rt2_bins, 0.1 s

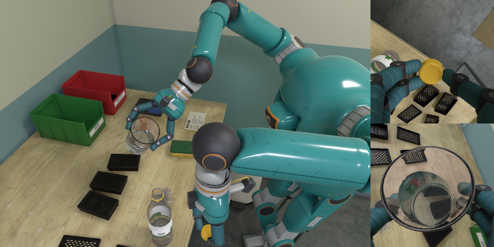R 608 111 262, 72 29 -63, 67 -54 51, 68, tips 0 -46 145, 12 40 146, -12 39 146. L 485 414 254, 0 0 -100, -15 99 0, 22, tips 0 20 145, 12 -21 146, -12 -18 146. Camera 567 709 778, -10 -77 -63, -99 14 -1

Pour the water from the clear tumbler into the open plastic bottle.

0 136 144 126 124 125 133 148 128 128 128 128 128 128 128 128 128 128 129 128 128 128 128 240 128 128 128 128 128 128 128 128 128
